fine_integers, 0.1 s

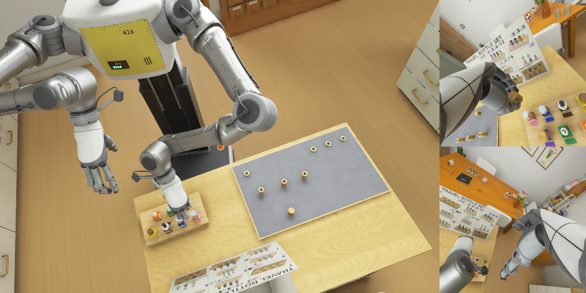R 562 11 548, 0 0 -100, 100 0 0, 104, tips 9 -10 133, 25 112 135, 7 113 135, -11 113 131. L 578 111 220, 0 0 -100, -90 -44 0, 16, tips 16 -33 134, 25 -66 135, 7 -65 135, -11 -47 60. Base. Camera 951 365 1253, -51 -9 -86, 5 99 -13
56248,1053,54774,22213,22214,-55,10370,876,-996,13307,2490,11224,13492,653,11267,13535,-1139,11307,13135,57760,11057,21972,26631,-16653,-8,1643,1567,-3301,13408,2542,-6606,13512,691,-6520,13546,-1076,-4682,6036,0,0,0

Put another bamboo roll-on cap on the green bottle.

56229,1003,54766,22214,22220,-50,10370,876,-993,13308,2491,11222,13493,655,11266,13535,-1140,11305,13136,54712,5982,21781,27722,-14752,-19,140,1567,-5002,12907,2403,-5811,13245,630,-5710,13154,-1075,-4689,6037,3,-9,0
